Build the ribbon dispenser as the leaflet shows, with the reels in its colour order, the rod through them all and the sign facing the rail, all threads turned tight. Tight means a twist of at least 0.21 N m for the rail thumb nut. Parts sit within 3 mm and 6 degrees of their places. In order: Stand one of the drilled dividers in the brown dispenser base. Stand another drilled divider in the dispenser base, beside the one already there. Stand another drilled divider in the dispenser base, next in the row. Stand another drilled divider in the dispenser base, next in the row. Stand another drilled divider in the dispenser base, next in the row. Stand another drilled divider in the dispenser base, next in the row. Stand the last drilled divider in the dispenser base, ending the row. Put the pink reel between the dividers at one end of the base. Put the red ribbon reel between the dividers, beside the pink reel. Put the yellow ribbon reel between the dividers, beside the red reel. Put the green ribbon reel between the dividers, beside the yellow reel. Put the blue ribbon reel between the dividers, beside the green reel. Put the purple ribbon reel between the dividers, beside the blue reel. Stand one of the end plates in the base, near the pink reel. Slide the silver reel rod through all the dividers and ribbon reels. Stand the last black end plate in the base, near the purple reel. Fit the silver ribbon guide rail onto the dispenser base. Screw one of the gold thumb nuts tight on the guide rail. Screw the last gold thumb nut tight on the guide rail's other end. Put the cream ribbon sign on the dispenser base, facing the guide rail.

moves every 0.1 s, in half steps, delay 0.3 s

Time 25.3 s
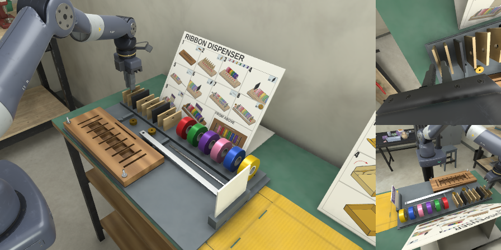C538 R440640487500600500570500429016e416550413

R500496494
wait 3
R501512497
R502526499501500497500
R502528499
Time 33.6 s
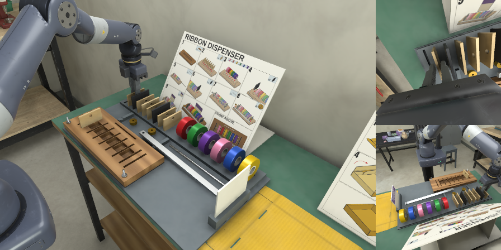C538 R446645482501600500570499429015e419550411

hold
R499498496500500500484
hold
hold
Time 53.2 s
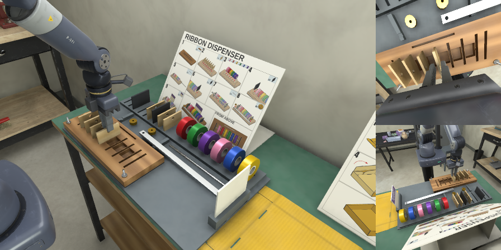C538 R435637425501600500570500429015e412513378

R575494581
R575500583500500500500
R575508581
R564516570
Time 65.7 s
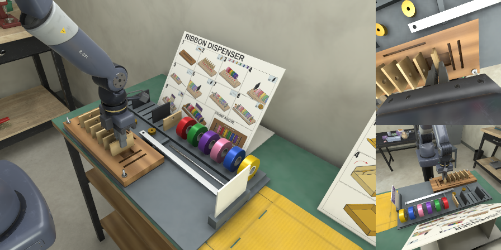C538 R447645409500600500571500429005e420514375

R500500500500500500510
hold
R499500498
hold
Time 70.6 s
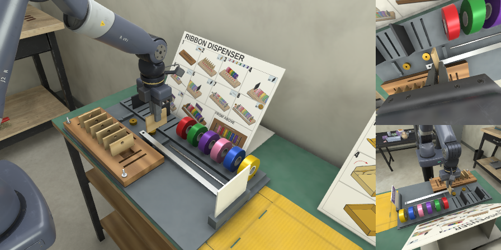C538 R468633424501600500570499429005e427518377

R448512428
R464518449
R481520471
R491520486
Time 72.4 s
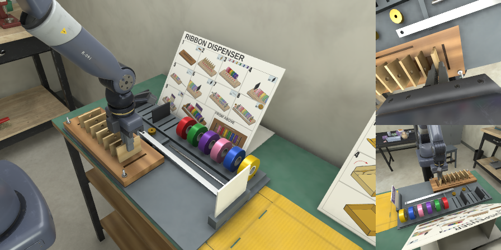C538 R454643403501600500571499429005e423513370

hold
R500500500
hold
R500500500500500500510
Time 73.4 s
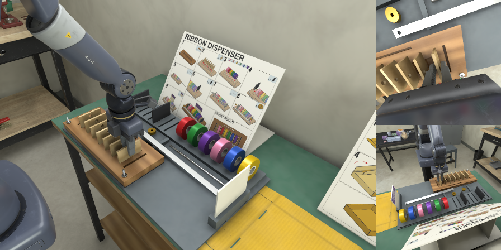C538 R454645403501600500571499429015e424514371

R528430500500514500500
R556430501501528502540
R577446501501540502540
R585466500500548500540
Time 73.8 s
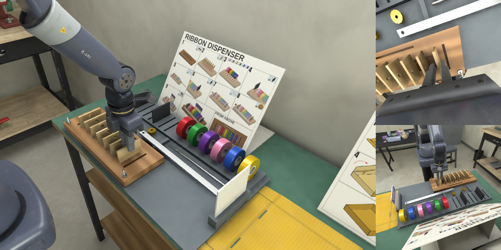C538 R455637403501600500569499428015e420510366

R582482502500552500540
R573490501500554500540
R564494500499554498540
R560496501499554498532
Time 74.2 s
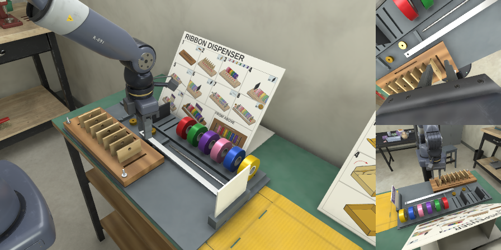C538 R471627403501600500543500410040e425511364

R558500502500554500500
R558502500500554500500
R559502499499556498500
R562504501501554497500
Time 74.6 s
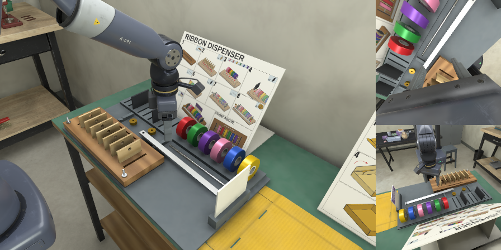C538 R485626404501600500503500400076e433516365

R568508500502552499500
R575512500500552500500
R586520502499550498500
R591528503499542498500
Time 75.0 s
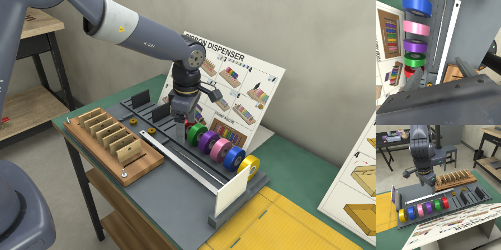C538 R499627405501600500462500407086e441523367

R568534500502528499500
R544534499502518499500
R519526499
R504518500499502498500
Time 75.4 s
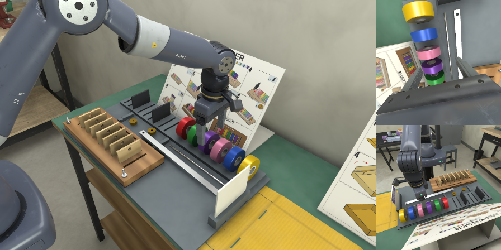C538 R518632406500600499433499426086e453535369

R498510501
R497506499
hold
hold
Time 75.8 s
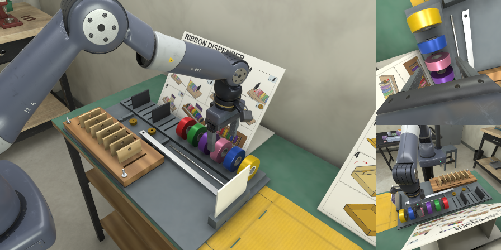C538 R522637406500600499429500430086e456539370

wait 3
R497498499
hold
hold
R499518498
R500538500503500501500
R500540500
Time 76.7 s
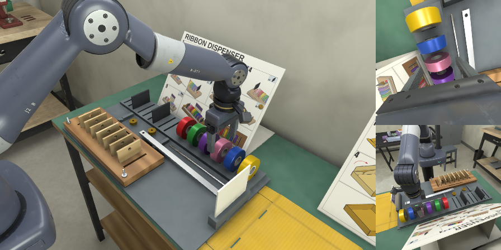C538 R522638406501600499429500430086e456539370

R499530498
R497518499
R499510498
R499504498
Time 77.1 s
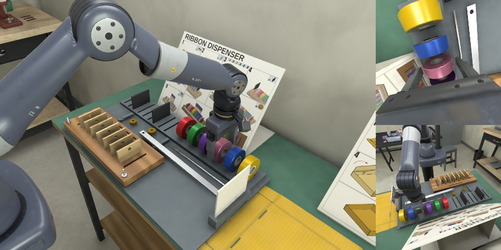C538 R522646406500600500429500430086e459543371

hold
R497500499500500500478
hold
hold
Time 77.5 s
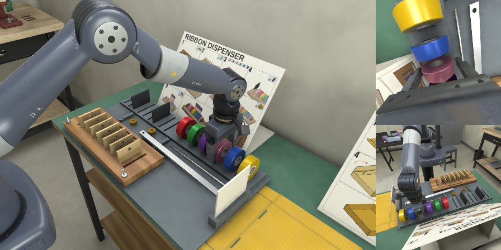C538 R522647406500600500429500430086e459544371

hold
hold
hold
R499470498
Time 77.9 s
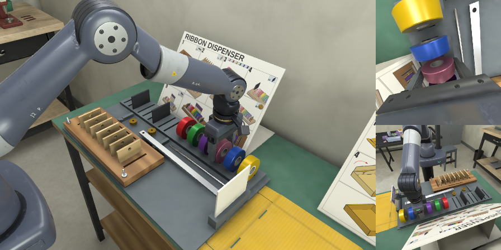C538 R522648406500600500429500430073e459544371

R500440500
R498414501
R492404501
R466412511
R436434522
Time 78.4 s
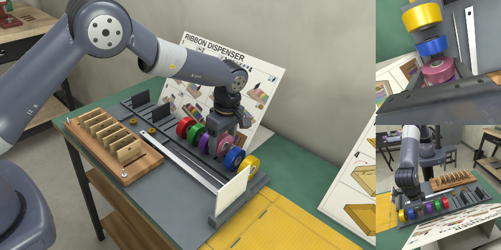C538 R522636406500600500429500430073e456539370

R412454528
R401468532
R397480534
R395486532
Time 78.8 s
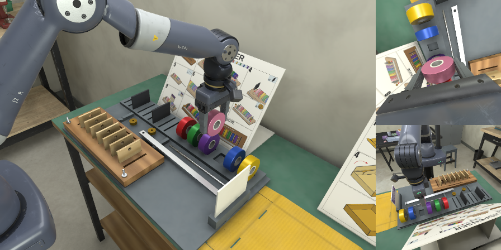C538 R509621410501600500429501430073e445526369

R395490532
R397494534
R397498534
R397500532
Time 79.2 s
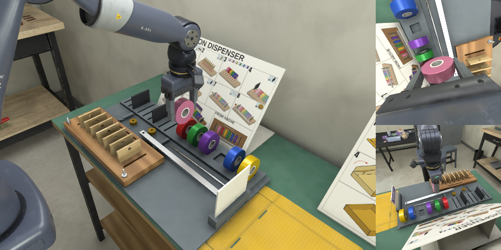C538 R487618417501600500429501430073e431517370

R397502532
R395504534
R397506534
R398508531
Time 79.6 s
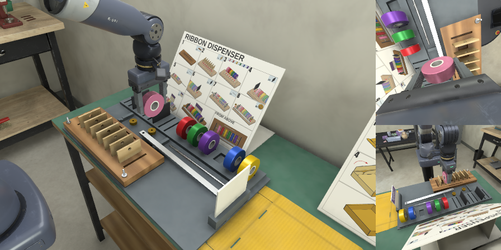C538 R464619425500600500429500430073e420512371

R399510533
R397516534
R399520533
R402526530
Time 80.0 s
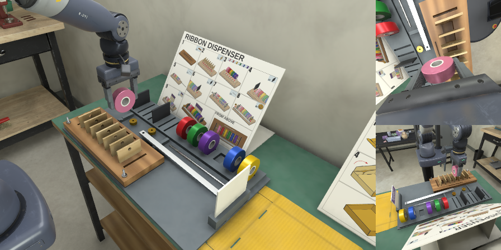C538 R441621432501600500429501430073e410510373

R420538525
R444546516
R471550508
R492548501
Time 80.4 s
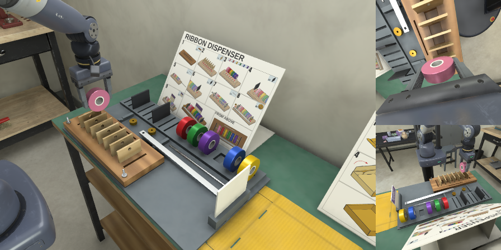C538 R421627439501600500429500430073e403512379

R501536497500500500500
R501520497
R501510497
R501506497
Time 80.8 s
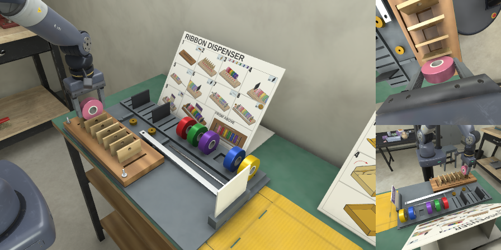C538 R417637440500600500429500430073e403516386

hold
hold
R499498498
hold
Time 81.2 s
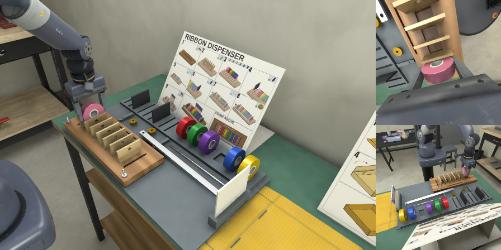C538 R417639440500600500429500430073e403517387

R499500498
R499506498501500502500
R499514496
R499514496
R499512498
R501510497
R501510497
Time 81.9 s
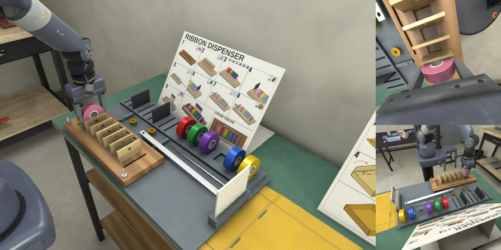C538 R417641440499600500429500430073e404518388

R501510497
R499508498
hold
hold
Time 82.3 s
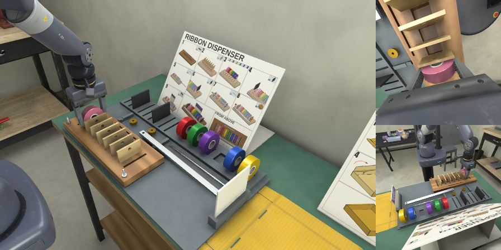C538 R417644440499600500429500430073e404519390

R501500497503500501510
hold
R499500498500500500500
hold
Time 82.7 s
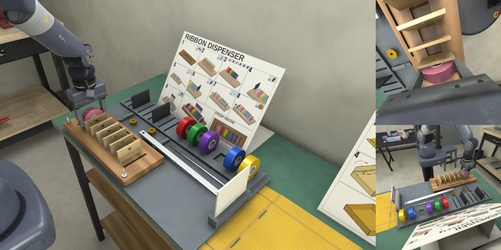C538 R417645440499600501429500430073e404519390

R501494497
R501472497
R504446499
R522428496
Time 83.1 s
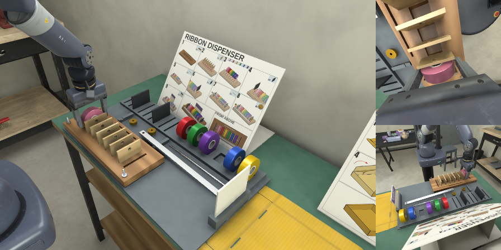C538 R417645440499600501429500430083e404519390

R548426493500500500503
R576440491
R594460489
R604478487
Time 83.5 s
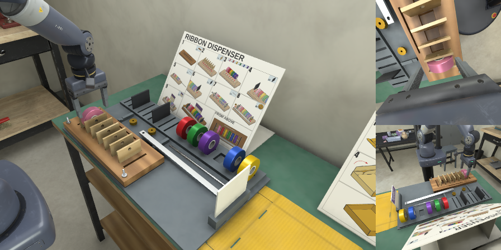C538 R422631439499600501429500430085e404513381

R608486486
R608494486
R608500486
R606504487
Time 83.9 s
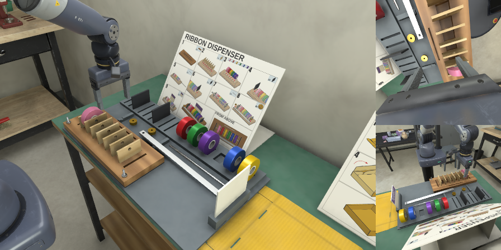C538 R443625437499600501429500430086e413514378

R607508488
R606512487
R604516487
R600524489
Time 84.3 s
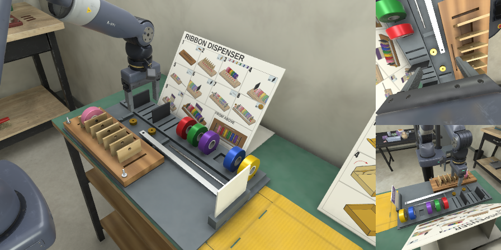C538 R467625435499600501429500430086e425519380

R594530489
R569534492
R542532493
R518524496
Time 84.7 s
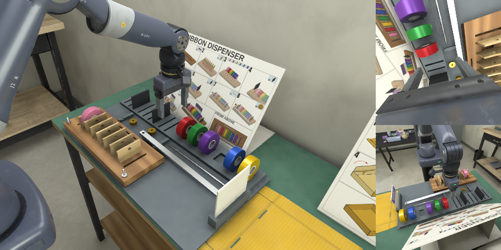C538 R489631433499600500429499430086e438529382

R506516498
R499510498
R497506499499500498500
R497502499
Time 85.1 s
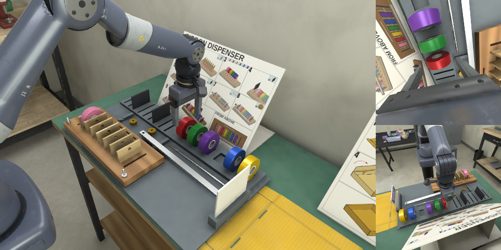C538 R495636433499600501429500430086e443534383

hold
hold
R499520498
R499540498
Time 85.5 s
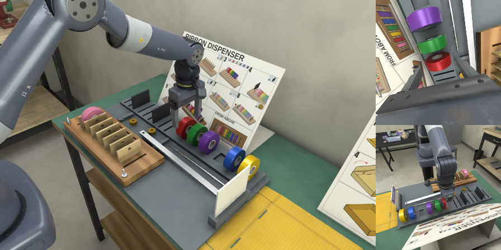C538 R495638433500600500429500430086e443535383

R499542498
R499530498
R499520496
R499512498
